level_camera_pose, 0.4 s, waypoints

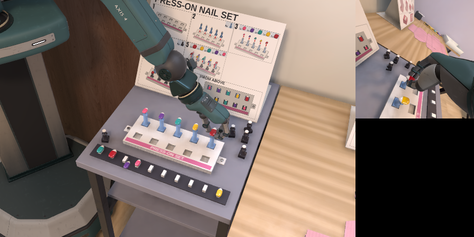R 116 763 695, 7 99 11, 86 0 -51, 12, tips 15 32 125, 24 58 126, 6 60 126. Base. Camera 828, 2 72 70, 100 -2 0
R529691424507599511586500449012t500500500i500500500m500500500 B500500500

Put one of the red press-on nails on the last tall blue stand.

R529691424507599511586500449011t500499500i500501500m500501500
